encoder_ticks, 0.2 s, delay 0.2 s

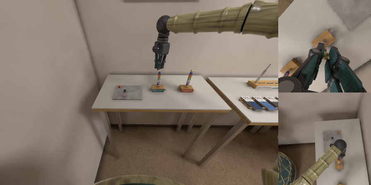R joints 130 28 58 87 -55 -83 -77, 799 -115 202, 0 0 -100, 84 54 0, 13. Torso joints 537. Camera 136 2 497, 78 2 -62, 3 -100 0
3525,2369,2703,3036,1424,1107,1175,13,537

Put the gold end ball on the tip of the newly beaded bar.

3525,2371,2701,3037,1423,1109,1176,9,537
